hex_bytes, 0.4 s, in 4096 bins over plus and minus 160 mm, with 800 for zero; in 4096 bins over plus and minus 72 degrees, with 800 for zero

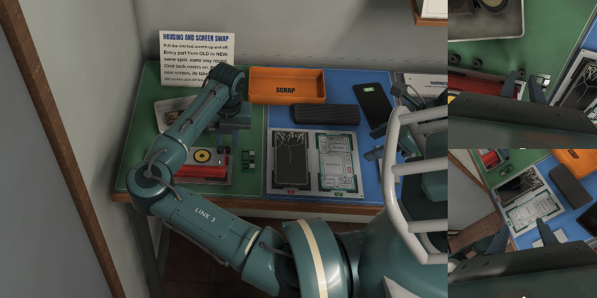R 325 874 724, -55 81 20, 36 1 93, 57. L 6 974 819, 0 100 0, 100 0 -6, 27. Base. Camera 1010, 0 77 63, 100 0 0

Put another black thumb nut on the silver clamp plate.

8008008008008008007B77FD7ED89C800800800C21800800800
